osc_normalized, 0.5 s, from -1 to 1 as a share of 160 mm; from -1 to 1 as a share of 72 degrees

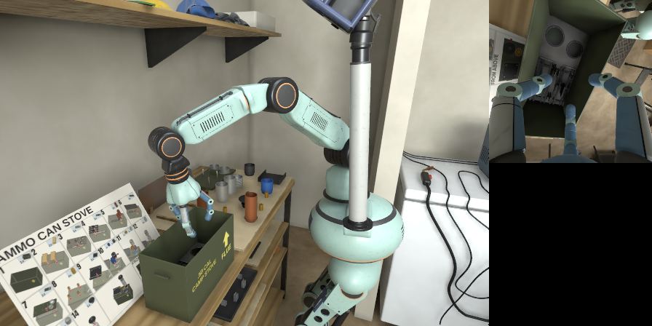R 348 455 207, -13 -20 -97, -98 15 10, 65, tips 0 -41 147, 35 20 146, -35 20 147. Base. Camera -66 1107 659, 35 -87 -34, -93 -37 0

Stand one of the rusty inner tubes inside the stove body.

[0.288, -0.688, 0.006, 0.025, -0.145, -0.155, 0.05, 0.000, 0.000, 0.000, 0.000, 0.000, 0.000, 0.000, 0.000, 0.000, 0.000, 0.000, 0.000]
